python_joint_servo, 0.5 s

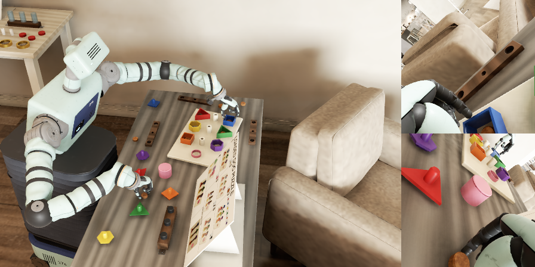R joints 53 73 -37 125 96 -67 16, 476 -170 13, 0 0 -100, 48 88 0, 12, tips 13 22 104, 13 57 106, 5 36 62. L joints 62 67 -30 90 75 -91 74, 664 374 54, 0 0 -100, -95 -30 0, 26, tips 12 -12 104, 12 -65 105, 6 -37 61. Torso joints 111. Base. Camera 1057 -1238 1260, -25 74 -62, 95 32 1
right.servo_j([0.918, 1.270, -0.647, 2.189, 1.680, -1.162, 0.286])
right.gripper.move(0.012)
right.move_thumb(0.013, 0.022, 0.104)
right.move_index(0.013, 0.057, 0.106)
right.move_middle(0.005, 0.036, 0.062)
left.servo_j([1.078, 1.162, -0.517, 1.568, 1.312, -1.590, 1.296])
left.gripper.move(0.026)
left.move_thumb(0.012, -0.012, 0.104)
left.move_index(0.012, -0.065, 0.105)
left.move_middle(0.006, -0.037, 0.061)
torso.move(0.111)
base.move(0.000, 0.000, 0.000)

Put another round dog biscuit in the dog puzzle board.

right.servo_j([0.935, 1.280, -0.643, 2.196, 1.701, -1.172, 0.297])
right.gripper.move(0.000)
right.move_thumb(0.014, 0.032, 0.102)
right.move_index(0.015, 0.046, 0.102)
right.move_middle(0.005, 0.036, 0.059)
left.servo_j([1.079, 1.174, -0.510, 1.573, 1.327, -1.597, 1.293])
left.move_thumb(0.012, -0.013, 0.104)
left.move_middle(0.006, -0.037, 0.062)
base.move(0.000, 0.000, 0.001)
